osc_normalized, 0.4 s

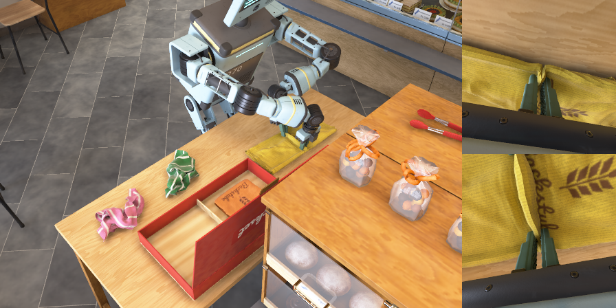R 511 0 18, -17 0 -99, 4 100 -1, 9. L 390 7 18, 30 -1 -95, 3 100 0, 7. Base. Camera 1416 -1251 1433, -54 48 -69, 68 73 -2

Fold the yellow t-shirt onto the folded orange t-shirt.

[-0.001, -0.001, 0.044, -0.012, 0.010, 0.009, 0.86, 0.000, 0.001, 0.038, 0.005, 0.007, -0.003, 0.93, 0.000, 0.000, 0.000]
